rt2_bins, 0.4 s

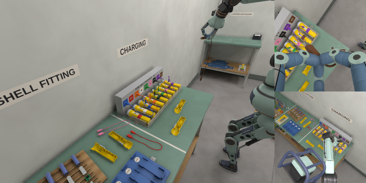R 435 219 456, 37 -26 -89, -93 -13 -35, 0, tips 0 -9 131, 8 1 133, -8 1 133. Base. Camera 207 1292 679, 52 -67 -53, -80 -59 -4

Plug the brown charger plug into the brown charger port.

0 128 128 128 128 128 128 255 128 128 128 128 128 128 128 128 128 128 128 128
